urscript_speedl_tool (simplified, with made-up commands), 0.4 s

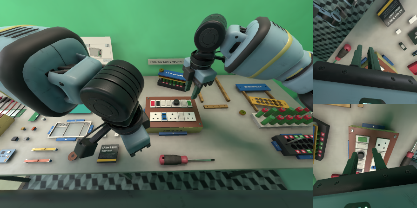R 137 309 320, 0 100 1, 36 1 -93, 37. L -61 324 122, 0 100 0, -52 0 85, 16. Base. Head 0 50. Camera 447, 0 77 64, 100 0 0

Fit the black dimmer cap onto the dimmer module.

right: speedl(in_tool([0.024, 0.015, -0.020, -0.02, 0.01, 0.00]), a=5)
right: rq_move(168)
left: speedl(in_tool([0.000, 0.000, 0.000, 0.00, 0.00, 0.00]), a=5)
left: rq_move(218)
set_base([0.000, 0.000, 0.000])
set_head([0.00, 0.00])
